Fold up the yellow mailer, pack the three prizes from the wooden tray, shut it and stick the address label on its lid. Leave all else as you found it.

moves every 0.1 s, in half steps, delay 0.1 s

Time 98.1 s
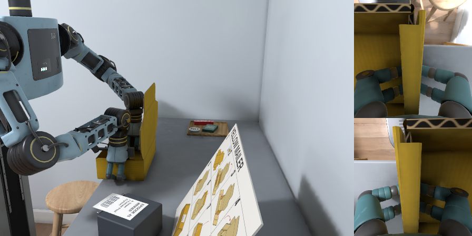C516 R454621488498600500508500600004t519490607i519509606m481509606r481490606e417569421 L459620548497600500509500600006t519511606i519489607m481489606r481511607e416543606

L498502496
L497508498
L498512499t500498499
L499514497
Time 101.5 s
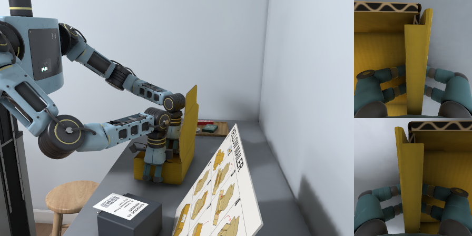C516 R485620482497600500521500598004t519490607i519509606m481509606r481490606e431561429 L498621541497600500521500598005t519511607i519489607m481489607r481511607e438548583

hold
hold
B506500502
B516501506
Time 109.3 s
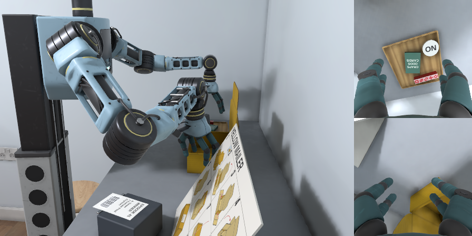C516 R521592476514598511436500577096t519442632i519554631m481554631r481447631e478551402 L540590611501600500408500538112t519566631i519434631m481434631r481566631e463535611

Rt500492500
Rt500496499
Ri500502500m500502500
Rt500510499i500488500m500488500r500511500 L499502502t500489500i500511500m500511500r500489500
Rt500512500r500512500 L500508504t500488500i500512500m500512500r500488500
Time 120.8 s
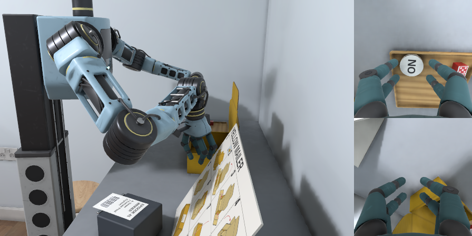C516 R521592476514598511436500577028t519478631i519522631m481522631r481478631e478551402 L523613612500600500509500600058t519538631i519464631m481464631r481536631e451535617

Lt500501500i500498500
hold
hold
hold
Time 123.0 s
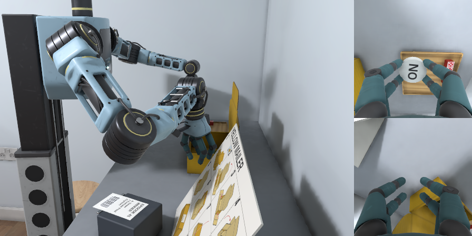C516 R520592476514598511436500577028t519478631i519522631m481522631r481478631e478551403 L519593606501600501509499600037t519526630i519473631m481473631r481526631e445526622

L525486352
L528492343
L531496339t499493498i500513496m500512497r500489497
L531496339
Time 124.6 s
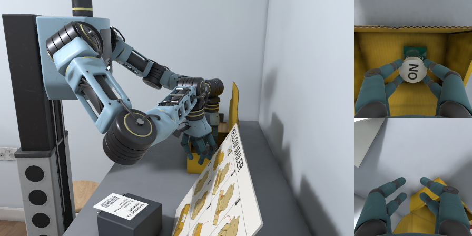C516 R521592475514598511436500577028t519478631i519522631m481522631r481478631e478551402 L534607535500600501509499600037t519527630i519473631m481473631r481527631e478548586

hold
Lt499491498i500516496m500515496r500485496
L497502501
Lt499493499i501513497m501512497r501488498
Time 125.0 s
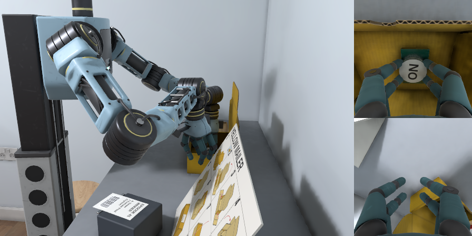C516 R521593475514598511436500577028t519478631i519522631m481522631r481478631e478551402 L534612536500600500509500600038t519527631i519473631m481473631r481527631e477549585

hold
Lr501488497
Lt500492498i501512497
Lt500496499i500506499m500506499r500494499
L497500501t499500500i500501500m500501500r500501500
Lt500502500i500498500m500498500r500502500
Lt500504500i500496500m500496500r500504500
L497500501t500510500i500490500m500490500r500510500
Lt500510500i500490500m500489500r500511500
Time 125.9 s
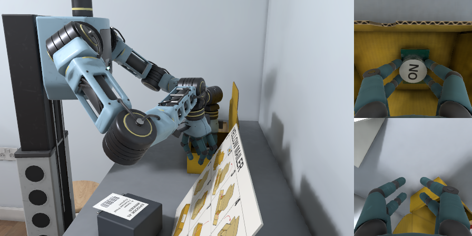C516 R521593475514598511436500577028t519478631i519522631m481522631r481478631e478551402 L534613536500600500509500600045t518531631i519470631m481470631r481530631e477549586

Lt500506500i500493500m500493500r500507500
Lt500501500i500497500r500502500
L497498501
hold
L496498500
hold
L494480501
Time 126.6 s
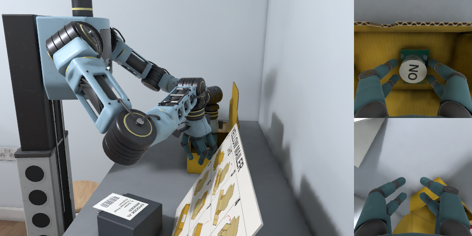C516 R521593475514598511436500577028t519478631i519522631m481522631r481478631e478551402 L534613536500600500509500600060t518538631i519462631m481462631r481538631e476549586

L494446501
L495410504
L494386510
L492392540501500498500
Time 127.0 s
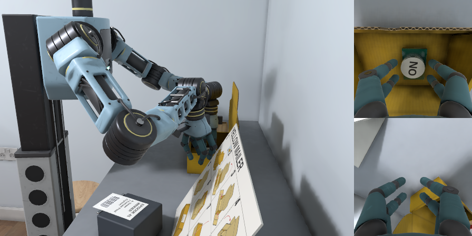C516 R521593475514598511436500577028t519478631i519522631m481522631r481478631e478551402 L533606536500600500509500600060t518538631i519462631m481462631r481538631e477548587

L491416582499498497500
L491446627500498496500
L491472660499496494500
L491486679500498493500
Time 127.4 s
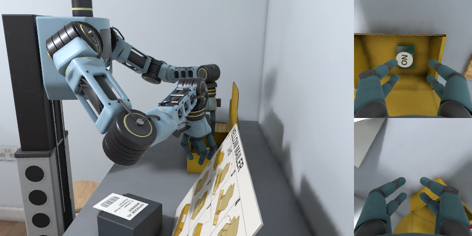C516 R521593475514598511436500577028t519478631i519522631m481522631r481478631e478551402 L533592546502600500508500600060t518538631i519462631m481462631r481538631e474543596

L490492688500498493500
L491494691501498491500
L491494691501496491500e422444571
L492494689501496491500
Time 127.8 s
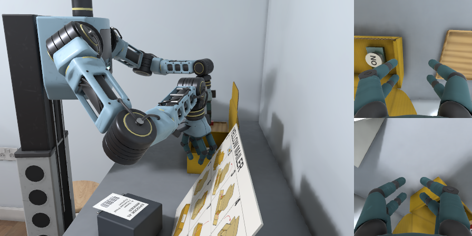C516 R521592476514598511436500577028t519478631i519522631m481522631r481478631e478551402 L531590578507600499507500600060t518538631i519462631m481462631r481538631e458535614

L492494689501496491500
L492494689501496491500
L491494691501496491500
L491494691502496489500
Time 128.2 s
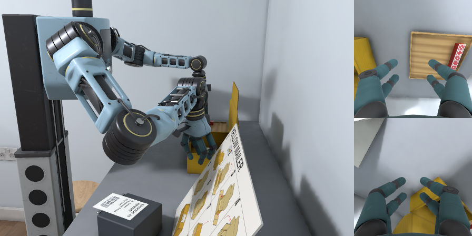C516 R521592476514598511436500577028t519478631i519522631m481522631r481478631e478551402 L531590604510599499505501600060t518538631i519462631m481462631r481538631e450528620

L489494689502496489500
L490496657
L492496602
hold
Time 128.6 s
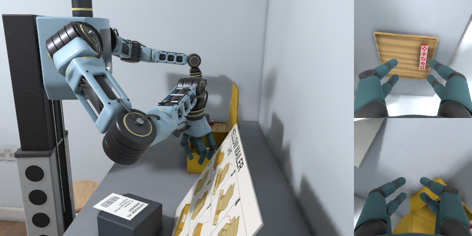C516 R521592476514598511436500577028t519478631i519522631m481522631r481478631e478551402 L530589633515599499503501600060t518538631i519462631m481462631r481538631e446525622

L498498515
hold
hold
hold
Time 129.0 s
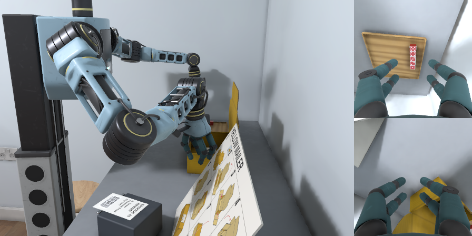C516 R521592476514598511436500577028t519478631i519522631m481522631r481478631e478551402 L529589640516599499503500600060t518538631i519462631m481462631r481538631e446525622

L522548499t500495500i500505500m500505500r500495500
L540594500
L546616498t500495500i500505500m500505500r500495500
L535610496t500495500i500505500m500505500r500495500
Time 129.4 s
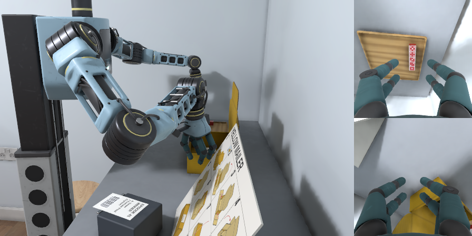C516 R520592476514598511436500577028t519478631i519522631m481522631r481478631e478551402 L532595640516599499503500600054t518535631i519465631m481465631r481535631e450528620

L519592496t500499500i500502500m500502500r500498500
L505576496t500494499i500509499m500509499r500491499
L499550497t500497500i500504500m500504500r500496500
L499528497t500492499i500511498m500511498r500489498
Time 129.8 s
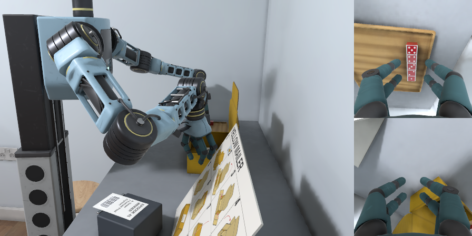C516 R521592476514598511436500577028t519478631i519522631m481522631r481478631e478551402 L537611640516599499503500600045t518531631i519469631m481469631r481531631e459536613

Lt500501500i500498500m500498500r500502500
hold
Lt500504501m500495501
L497498498t500504501
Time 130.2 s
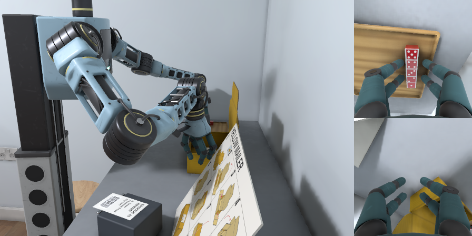C516 R521592476514598511436500577028t519478631i519522631m481522631r481478631e478551402 L537615640516599500503500600037t518527630i519473631m481473630r481527631e460537612

hold
hold
Lt500496500i500504500m500505500r500496500
hold
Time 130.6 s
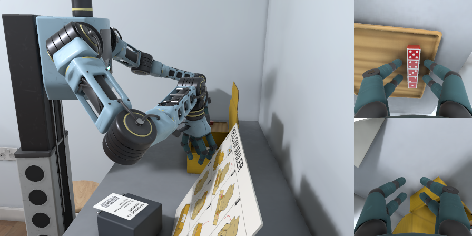C516 R521592475514598511436500577028t519478631i519522631m481522631r481478631e478551402 L537615640516599500503500600042t518529631i519471631m481471631r481529631e460537612

Lt500495500i500504500m500505500r500496500
Lt500495500i500504500m500505500r500496500
Lt500495500i500504500m500505500r500496500
Lt500495500i500504500m500505500r500496500
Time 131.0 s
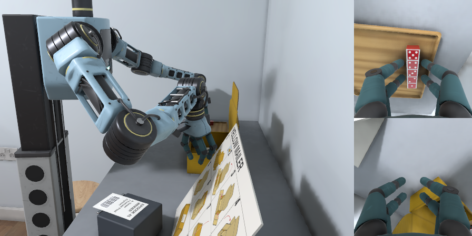C516 R521592476514598511436500577028t519478631i519522631m481522631r481478631e478551402 L537615640516599500503500600031t518522631i519476631m481477631r481524631e460537612

Lt500495500i500504500m500505500r500496500
Lt500495500i500504500m500505500r500496500
Lt500495500i500504500m500505500r500496500
Lt501500500i500504500m500501500r500496500
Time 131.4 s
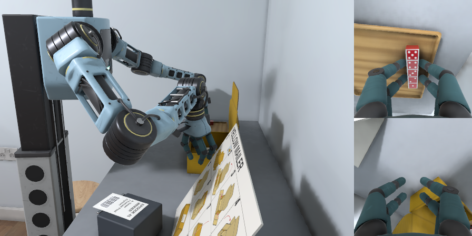C516 R521592476514598511436500577028t519478631i519522631m481522631r481478631e478551402 L537615640516599500503500600021t518517631i519480631m481482631r481520631e460537612

Lt500501500i500499500m500499500r500496500
Lt500498499i500501500m500502499r500499500
Lt500492498i500509498m500510497r500492498
Lt500488496i500516494m500518493r500486494
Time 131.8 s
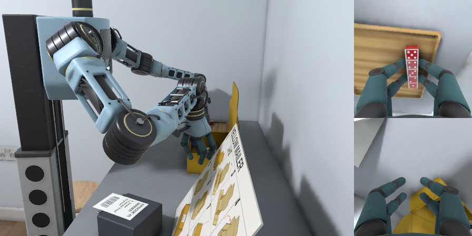C516 R521592476514598511436500577028t519478631i519522631m481522631r481478631e478551402 L537615640516599500503500600019t519516631i519481631m481483631r481518631e460537612

L498494499t500487495i500520492m500521491r500481492
L497472498
L492444497m500519492
L481412497e459460538
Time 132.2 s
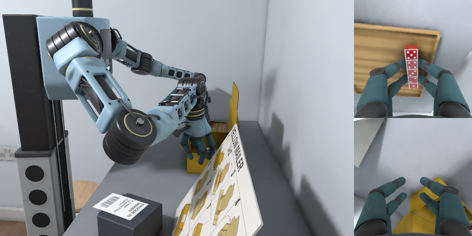C516 R521593476514598511436500577028t519478631i519522631m481522631r481478631e478551402 L537613640516599500503500600016t519514631i519482631m481484631r481517630e460537612

L468392494e444446547
L463392476
L463404450
L473432412
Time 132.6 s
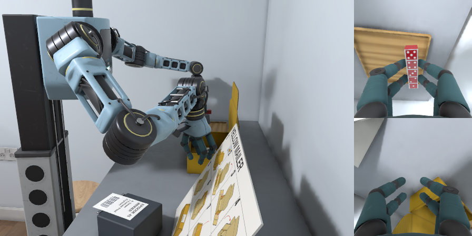C516 R520592476514598511436500577028t519478631i519522631m481522631r481478631e478551402 L533598639517599500502499600016t519514631i519482631m481484631r481517630e452530619

L482458375500502500500
L491480350
L496490334497504501500
L498496328
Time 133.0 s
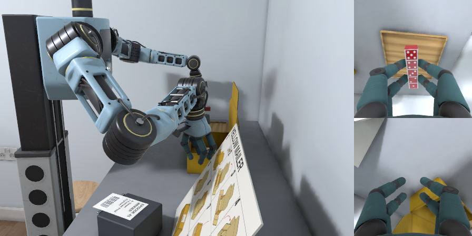C516 R521592476514598511436500577028t519478631i519522631m481522631r481478631e478551402 L530591620517599501503498600016t519514631i519482631m481484631r481517630e445525622

L499498326497504501500
L500498325
L500498325
L499498326498502499500
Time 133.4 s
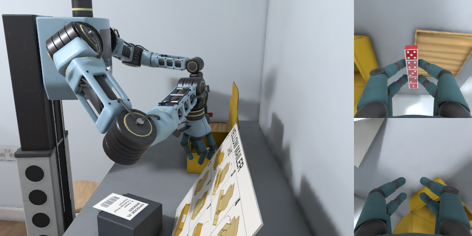C516 R521592476514598511436500577028t519478631i519522631m481522631r481478631e478551402 L530591594516599500505499600016t519514631i519482631m481484631r481517630e449529620

L499498326
L500498327498504499500
L500498327
L500498327
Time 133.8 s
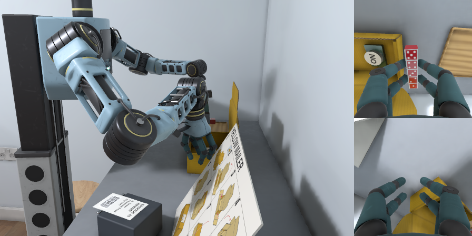C516 R521592476514598511436500577028t519478631i519522631m481522631r481478631e478551402 L531591567516599500506500600016t519514631i519482631m481484631r481517630e458537613

L498496328500502500500
L498496328500502500500
L498498331500504500500
L499508341e564520391
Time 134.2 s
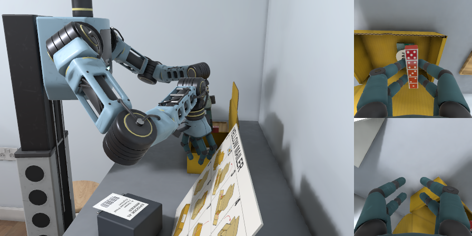C516 R521592475514598511436500577028t519478631i519522631m481522631r481478631e478551402 L531591536516599500507499600016t519514631i519482631m481484631r481517630e473546595

L502524359
L503554398
L505584437
L505598470
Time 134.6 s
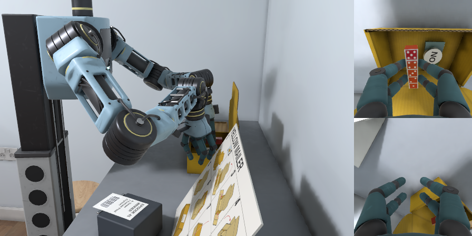C516 R521593475514598511436500577028t519478631i519522631m481522631r481478631e478550402 L532596519516599500508499600016t519514631i519482631m481484631r481517630e479548583

L505596489
L503584499
L501570503
L500548504
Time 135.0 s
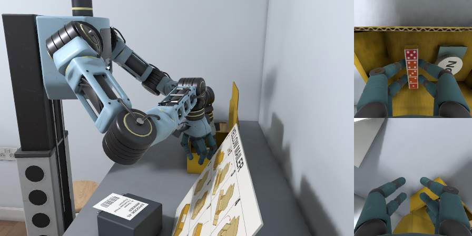C516 R521593475514598511436500577028t519478631i519522631m481522631r481478631e478550402 L533611516516599499508499600016t519514631i519482631m481484631r481517630e478552577

hold
L496510502
hold
hold
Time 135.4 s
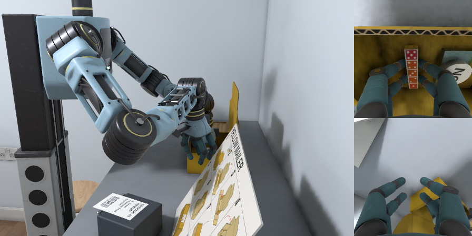C516 R521592475514598511436500577028t519478631i519522631m481522631r481478631e478550402 L533615516516599499508499600016t519514631i519482631m481484631r481517630e477554577

Rt500495500i500505500m500505500r500495500 Lt500494498i500510497m500510497r500491497
Lt500501500i500500501m500501500r500501500
L494500501t500502500i500498500m500498500r500502500
Rt500499500 Lt500504500i500496500m500496500r500504500
L493502503t500510500i500490500m500491500r500509500
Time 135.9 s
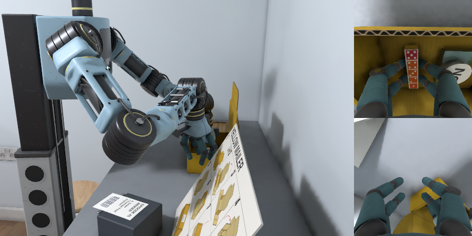C516 R521593475514598511436500577036t519474631i519526631m481526631r481474631e478550402 L533615516516599499508500600019t519516631i519481631m481483631r481519631e477554577

L494496501t500511500i500489500m500491500r500509500
L497468501501500513500t500508500i500489500m500494500r500505500
L499436502503500525500t500503500i500492500
L499404502502500530500i500501500
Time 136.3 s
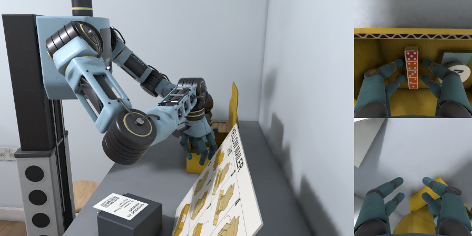C516 R521593475514598511436500577037t519473631i519527631m481527631r481474631e478550402 L532614516515599499508500600039t519527631i519471631m481474631r481527631e477553577

R499500502502502501500 L497390508501500524500t500499500i500504500
R504500517500514504500 L496404536
R509500531497528508500 L499428568502502508500
R514500545496538510500 L503458604
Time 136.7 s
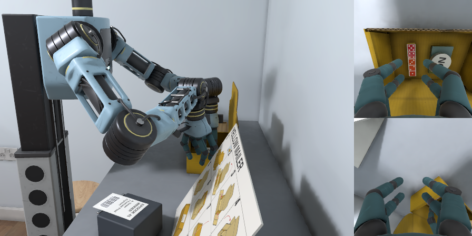C516 R521593476513598511438499578037t519473631i519527631m481527631r481473631e478551403 L532600518502600500508500600039t519527631i519472631m481474631r481527631e482548576

R517500551495544511500 L510480627500500504500
R518502554495546511500 L509492638
R518502554495548511500 L510498641501500503500
R517502551496548510500 L510498641
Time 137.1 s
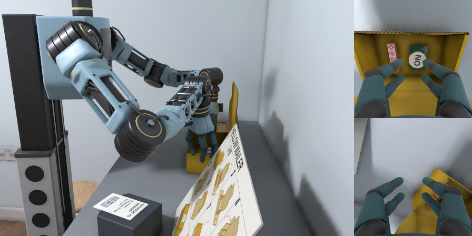C516 R523593483509599507456498590037t519473631i519527631m481527631r481473631e483554413 L533595535499600500509500600037t519527631i519473631m481474631r481527631e478546588

R517502551498548511500 L510500634502500504500
R518502549498546511500 L506498599
R518502549497546512500
R518502549497546512500 L499498523
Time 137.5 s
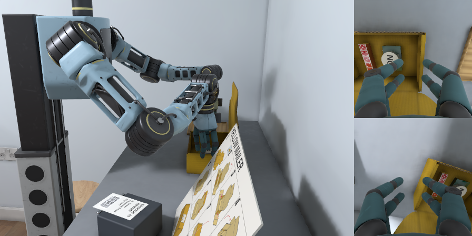C516 R527594492503600502484498599037t519473631i519527631m481527631r481473631e487555428 L535595557497600500509500600037t519527631i519473631m481474631r481527631e472542599

R518502547496544510500
R512502534497532508500
hold
R500500507500508500500
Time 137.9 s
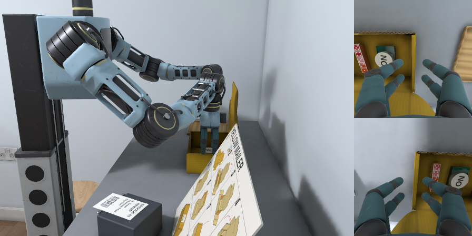C516 R529594498498600500504500600037t519473631i519527631m481527631r481473631e489555436 L535595559497600500509500600037t519527631i519473631m481474631r481527631e472542600

hold
R498498499
hold
R498502499t500505500i500495500m500495500r500505500 L498502499t500495500i500505500m500505500r500496500
